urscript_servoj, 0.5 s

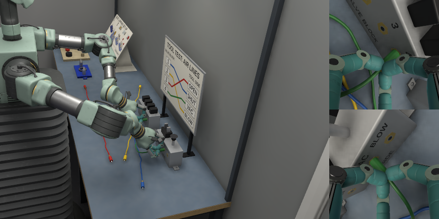R joints 88 51 -123 113 40 -57 -73, 563 -269 52, 64 6 -76, -76 -7 -65, 2, tips 0 -4 128, 10 5 133, -10 4 134. L joints 85 5 -119 99 63 -93 -34, 561 -18 50, 69 4 -73, 73 4 69, 2, tips 0 5 128, 10 -4 134, -10 -4 133. Torso joints 433. Base. Camera 102 -1358 974, 34 79 -52, 93 -34 9
servoj([1.5426, 0.8947, -2.1503, 1.9784, 0.6959, -1.0002, -1.2707]) # right
rq_move(252) # right
set_thumb([0.000, -0.004, 0.128]) # right
set_index([0.010, 0.005, 0.133]) # right
set_middle([-0.010, 0.004, 0.134]) # right
servoj([1.4813, 0.0789, -2.0826, 1.7351, 1.0952, -1.6152, -0.5991]) # left
rq_move(251) # left
set_thumb([0.000, 0.005, 0.128]) # left
set_index([0.010, -0.004, 0.134]) # left
set_middle([-0.010, -0.004, 0.133]) # left
set_torso([0.433])
set_base([0.000, 0.000, 0.0000])

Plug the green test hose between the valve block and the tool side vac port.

servoj([1.5462, 0.9019, -2.1503, 1.9930, 0.6967, -1.0087, -1.2688]) # right
rq_move(234) # right
set_thumb([0.000, -0.011, 0.129]) # right
set_index([0.015, 0.008, 0.133]) # right
set_middle([-0.015, 0.007, 0.134]) # right
servoj([1.4855, 0.0803, -2.0831, 1.7549, 1.1035, -1.6357, -0.5788]) # left
rq_move(234) # left
set_thumb([0.000, 0.011, 0.129]) # left
set_index([0.015, -0.006, 0.134]) # left
set_middle([-0.015, -0.007, 0.134]) # left
set_base([0.000, 0.000, -0.0001])
